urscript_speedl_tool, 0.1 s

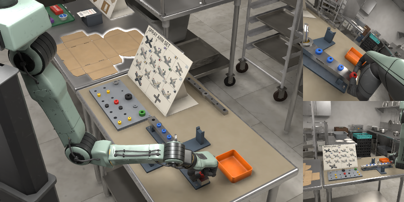R 150 1212 1045, 7 100 3, 87 -8 49, 8, tips 23 37 128, 24 74 130, 8 54 76, -14 52 67. Base. Camera 1265, -3 62 78, 100 4 0

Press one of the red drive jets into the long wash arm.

speedl(in_tool([0.001, -0.003, 0.030, 0.00, 0.00, 0.00]), a=5)
rq_move(255)
set_thumb([0.000, 0.020, -0.010])
set_index([0.000, -0.010, -0.010])
set_middle([0.000, 0.000, 0.000])
set_ring([0.000, 0.000, 0.000])
set_base([0.000, 0.000, 0.00])
